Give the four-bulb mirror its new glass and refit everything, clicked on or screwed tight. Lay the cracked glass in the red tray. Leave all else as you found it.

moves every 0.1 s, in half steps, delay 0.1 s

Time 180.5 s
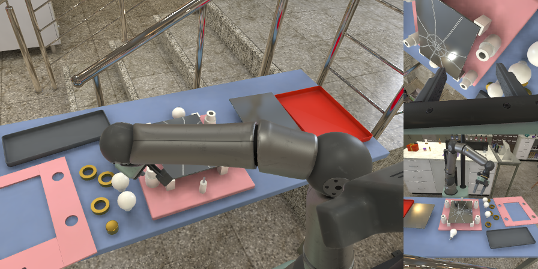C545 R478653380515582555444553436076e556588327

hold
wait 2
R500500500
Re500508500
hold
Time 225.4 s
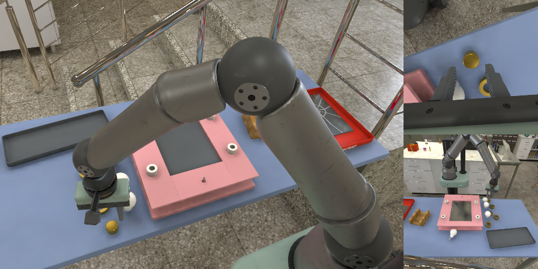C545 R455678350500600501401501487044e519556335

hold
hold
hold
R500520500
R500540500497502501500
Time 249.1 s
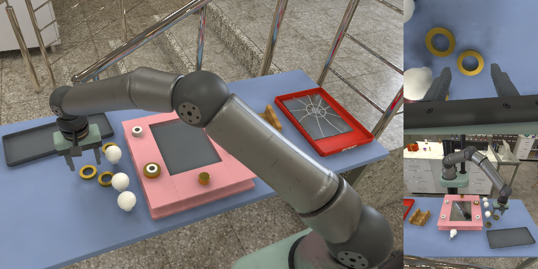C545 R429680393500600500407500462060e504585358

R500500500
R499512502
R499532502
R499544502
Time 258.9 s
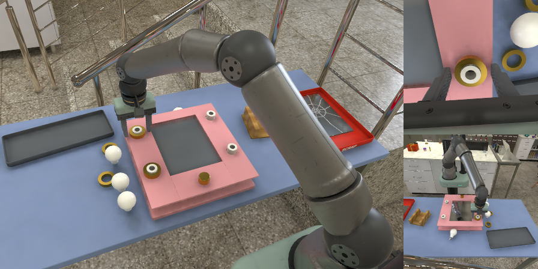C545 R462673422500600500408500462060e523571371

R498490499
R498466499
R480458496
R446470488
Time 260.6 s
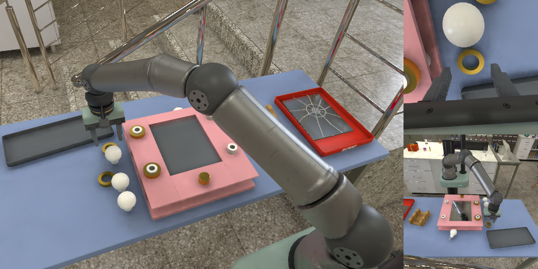C545 R440680417500600500408500462060e510588370

R501548498
R500538500
R500522500
hold
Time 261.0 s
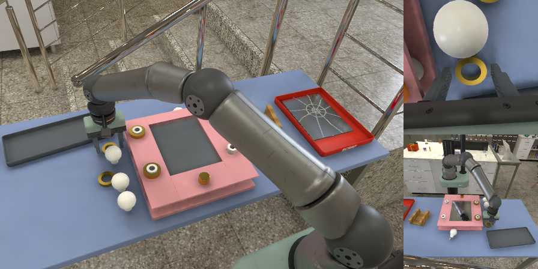C545 R440689417500600500407500463060e508593371

R500500500
R500500500499500502460
R500500500500500500460
R500498500500500500460
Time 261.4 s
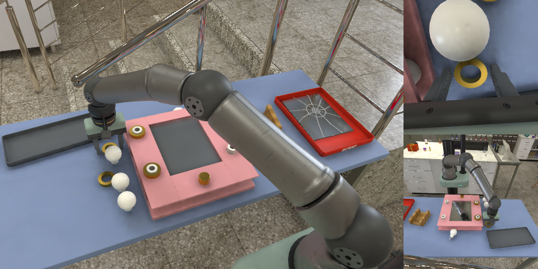C545 R440690417500600500407500463048e508593371

R498500499500500500490
R500500500500500500490
R500500500500500500490
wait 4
R500470500
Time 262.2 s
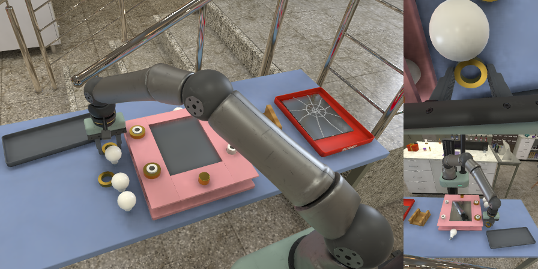C545 R440690417500600500407500463047e508593371

R502438501
R502418501
R507416503
R532424512
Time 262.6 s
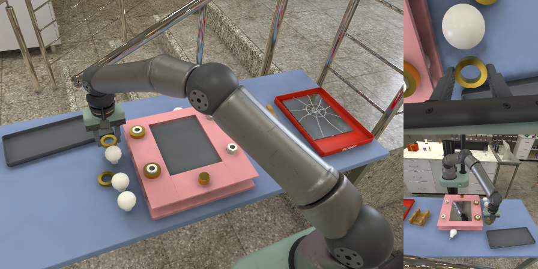C545 R440676417500600500407500463047e511585369

R563438520
R585462530
R596486535
R600500536
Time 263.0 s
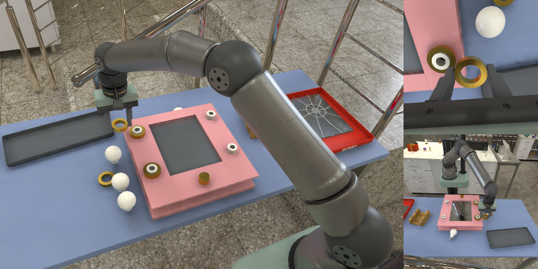C545 R455665422500600500407500463047e522571370

R602500535
R602500535
R601500534
R601500534
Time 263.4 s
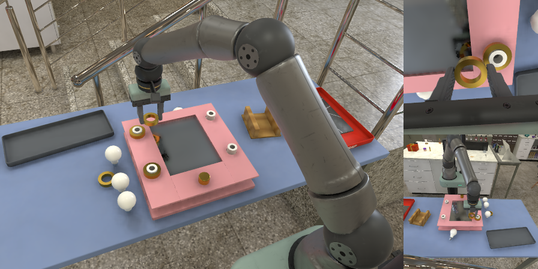C545 R475665429500600500407500463047e531565372

R601500534
R600500536
R600500536
R600500536
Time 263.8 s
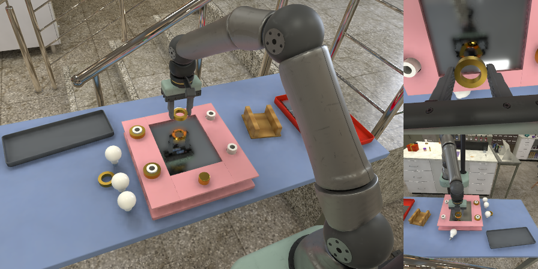C545 R500665438500600500407500463047e545559375

R594500534
R574500525
R551500518
R527500509
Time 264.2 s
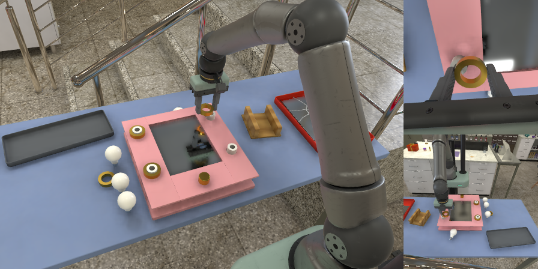C545 R518665444500600500407499463047e553557377

hold
hold
hold
R498512504
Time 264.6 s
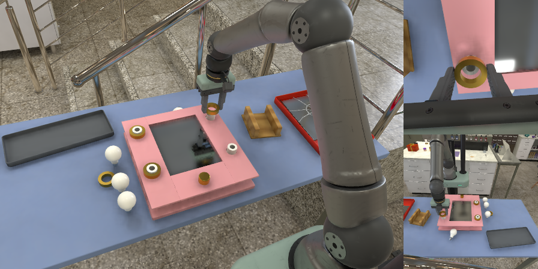C545 R520665445500600500407500463047e553557377

R498524506
R498528504
R500524500
R501524498
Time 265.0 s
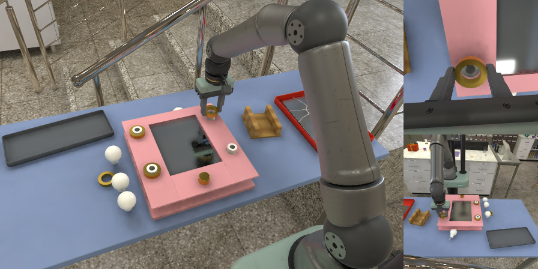C545 R520669446500600500407500463047e552559379

R501530498
R501532498
R501532498499500502500
hold
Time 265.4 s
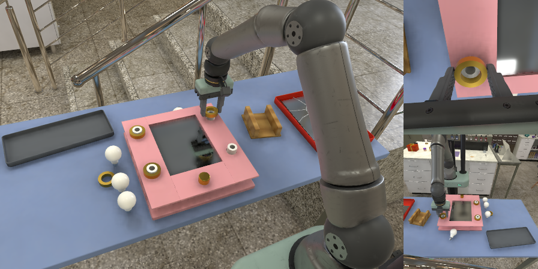C545 R520671446501600500407501463048e551561380

hold
R500502500500500500511
hold
R500502500
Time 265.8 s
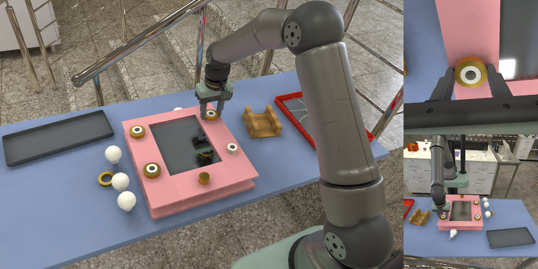C545 R520673446500600501407500463058e552560380

hold
R500496500
R500486500
R500476500
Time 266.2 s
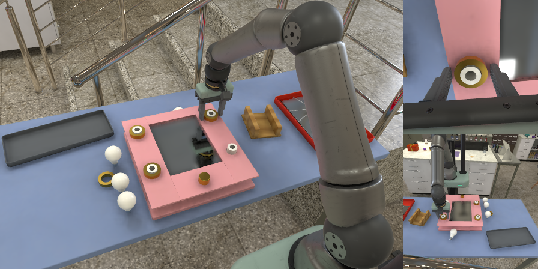C545 R520673446500600500407500463058e552560380

R500480500
R500492500
R500498500
R500498500500500500476
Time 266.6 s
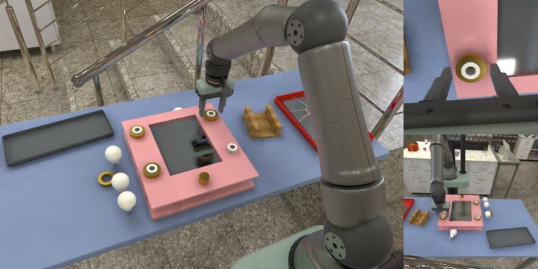C545 R520670446500600500407500463058e552559379

hold
hold
hold
R500502500
R500510500
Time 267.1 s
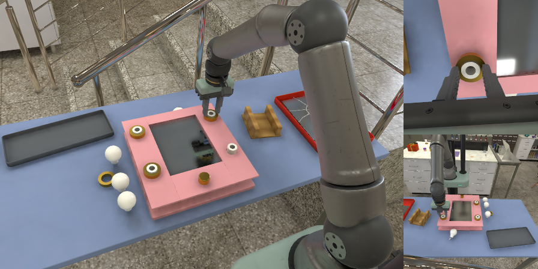C545 R520669446500600500407500463034e552559379

R500520500
R500528500
R500538500
R500538500498500499500
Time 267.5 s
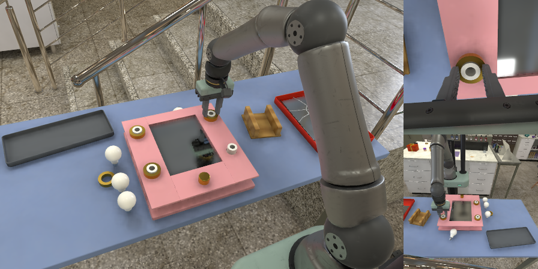C545 R520671446499600501407500463034e552559380

R500536500
R500522500
R500508500
R500500500
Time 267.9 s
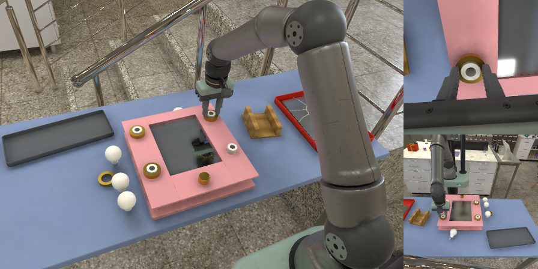C545 R520671446500600500407500463034e552560379

R500496500500500500524
hold
hold
hold
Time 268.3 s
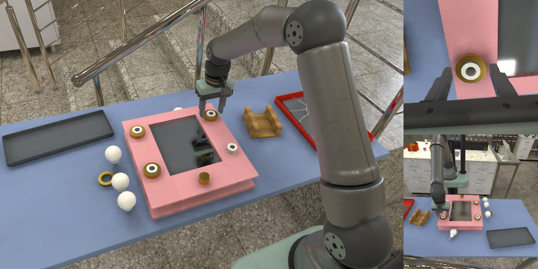C545 R520670446500600500407500463058e552559379

hold
R500510500
R500520500
R500518500
R500510500
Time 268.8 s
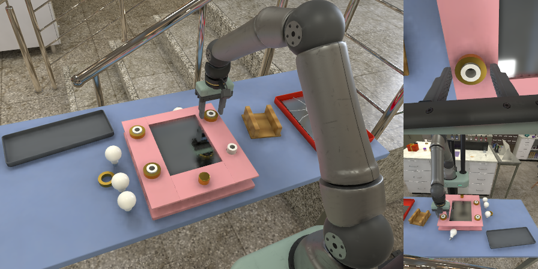C545 R520672446500600500407500463058e552560380

hold
hold
R500500500500500500460
R500500500500500500460
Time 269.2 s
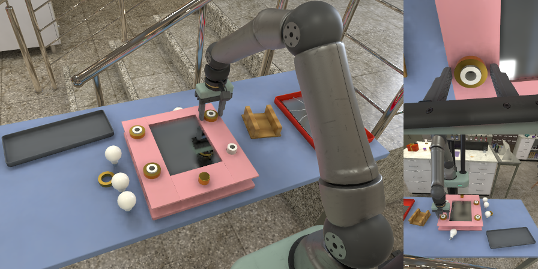C545 R520674446500600500407500463058e552561381

R500500500500500500460
R500500500500500500490
R500500500500500500490
R500500500500500500490
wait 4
R500498500
hold
R500496500
hold
hold
R500496500500500500513
hold
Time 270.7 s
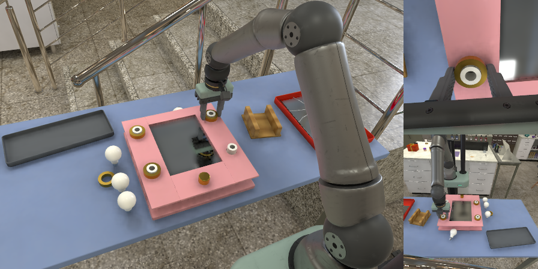C545 R520674446500600500407500463047e552561380

hold
hold
R498488499
R498466499
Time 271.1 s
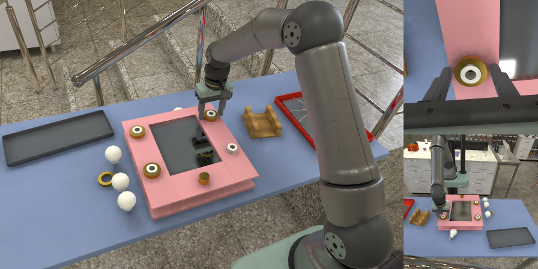C545 R520673446500600500407500463060e552560380

R480458485
R449470461
R425484442
R417496434
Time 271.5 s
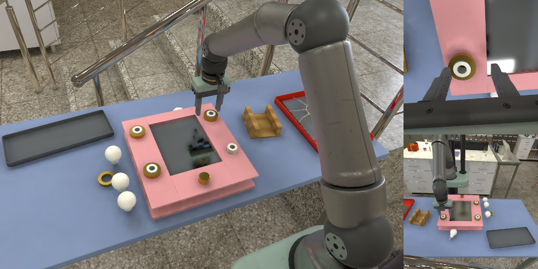C545 R512666440500600500407500463060e549556374

R417500434
R416500436
R416500436
R416502436
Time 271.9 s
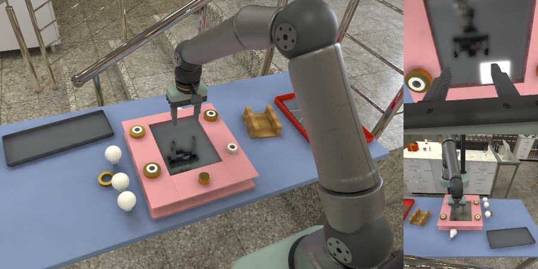C545 R496665428500600500407500463060e543556369

R416502436
R415500435
R415500435
R416500436
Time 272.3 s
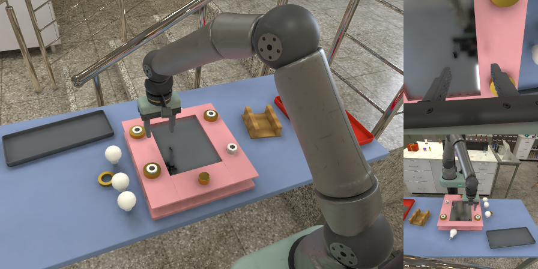C545 R478665413500600500407500463060e534557363

R416500436
R416500436
R416502436
R416504436
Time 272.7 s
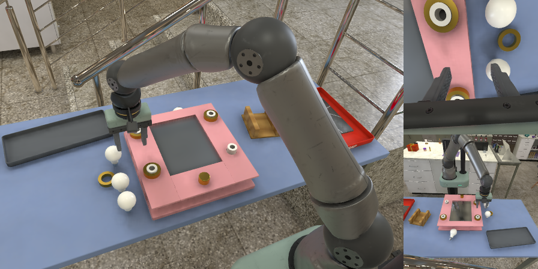C545 R459665399500600500407500463060e525560358

R431520449
R455550468
R480564485
R493560495
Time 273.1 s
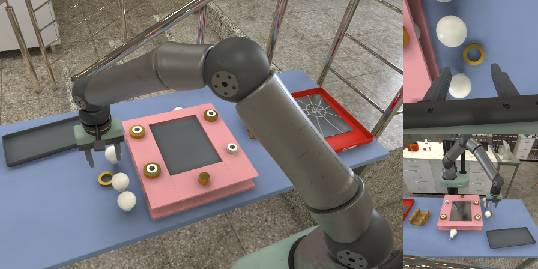C545 R444671388500600500407500463060e515567354

R499540497
R500518500
hold
hold
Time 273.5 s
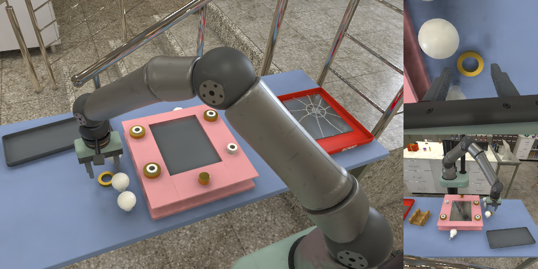C545 R443680387500600500407500463060e512571355

R500522504
R499542506
R499548506
R499540502
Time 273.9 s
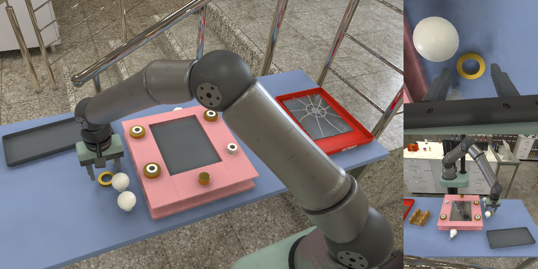C545 R443686388500600500407500463060e510575357

R500522500
hold
hold
R500500500500500500460
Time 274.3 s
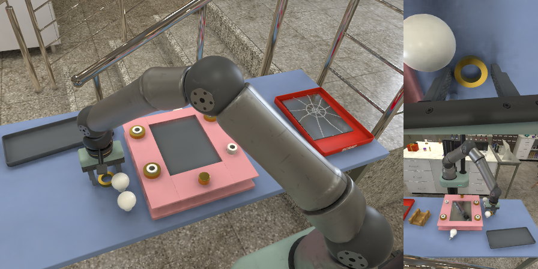C545 R443690388500600500407500463060e509577357

R500500500500500500460
R500500500500500500460
R500500500500500500490
R500500500500500500490
R500500500500500500490
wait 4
R500472500
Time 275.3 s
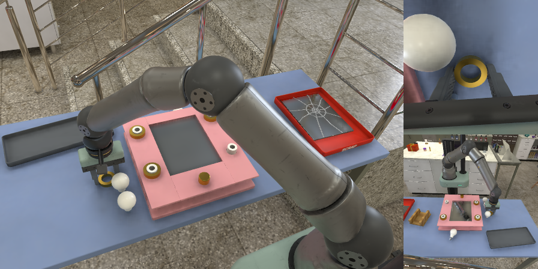C545 R443690388500600500407500463047e509577357

R500442500
R503420499
R506416501
R530422506
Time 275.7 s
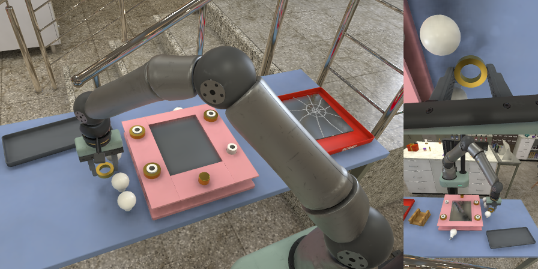C545 R444674388500600500407500463047e514569355

R559436514
R585462521500500500500
R597486522
R601498523
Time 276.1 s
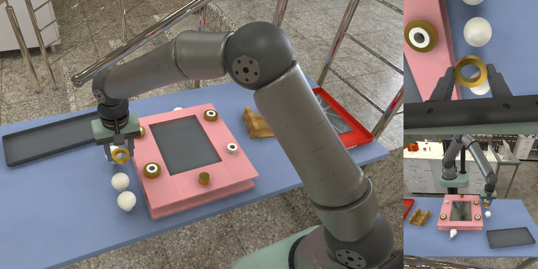C545 R458665392500600500407500463047e523559354

R603500524
R604500522
R604500522
R602500522
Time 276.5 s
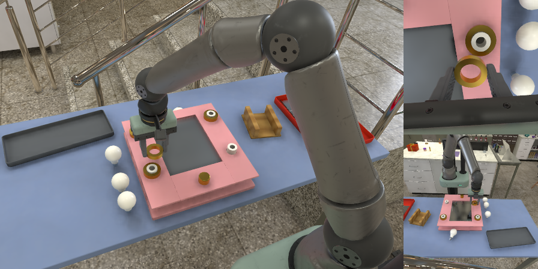C545 R481665397500600500407500463047e536551354

R601500523
R603500524
R603500524
R604500522
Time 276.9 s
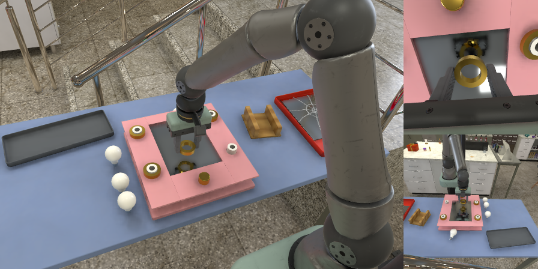C545 R506665402500600500407500463047e550544354

R601500523
R601500523
R595500521
R574500516
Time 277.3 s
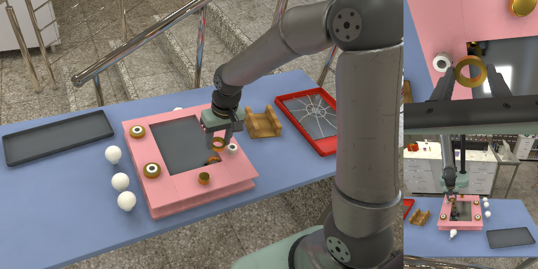C545 R528665407500600500407500463047e560541353

R550500510
R525500507
hold
hold
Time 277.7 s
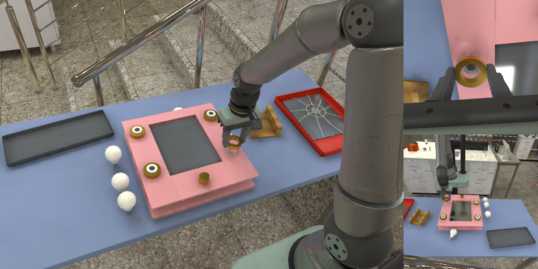C545 R535666409500600500407500463047e562541353

hold
R499512502
R497524501
R497526501
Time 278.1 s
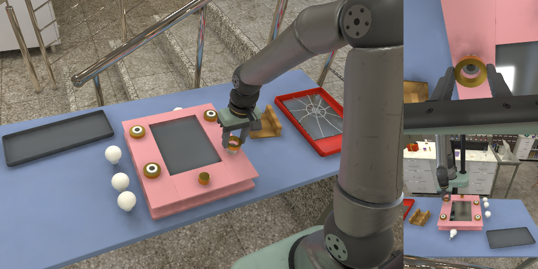C545 R535667409500600500407500463047e562541354

R500522500
R500522500
R500520500
R500510500
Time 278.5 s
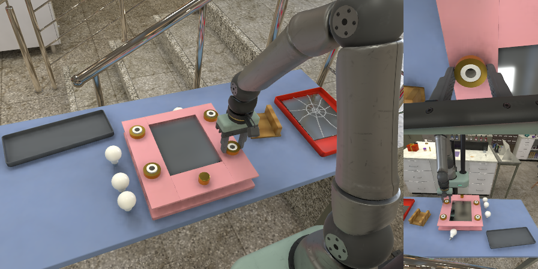C545 R535673409500600500407500463047e559543359

R500502500
hold
hold
R500502500500498500511
hold
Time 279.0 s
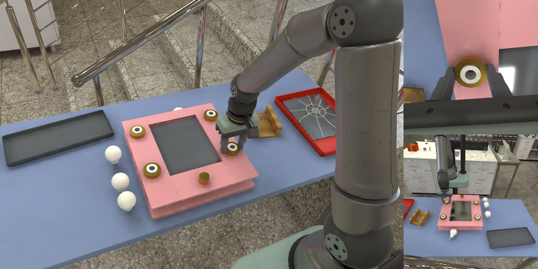C545 R535673409500600500407500463049e559543359

hold
hold
R500494500
R500482500
R500478500
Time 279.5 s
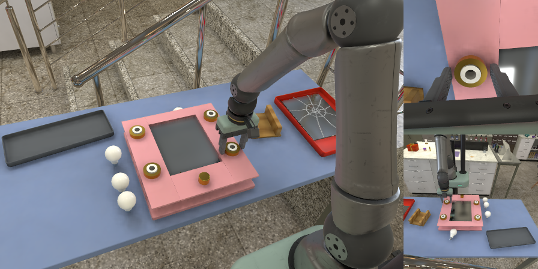C545 R535672409500600500408500462058e560543358

R500486500
hold
hold
R500500500500500500476
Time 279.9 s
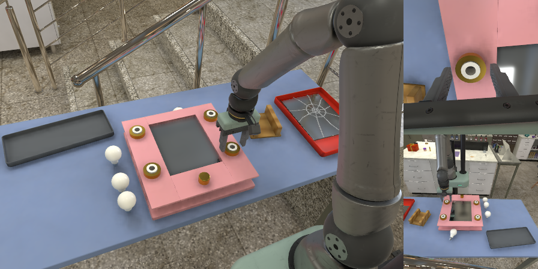C545 R535670409500600500408500462058e561542356

hold
hold
hold
hold
R500510500
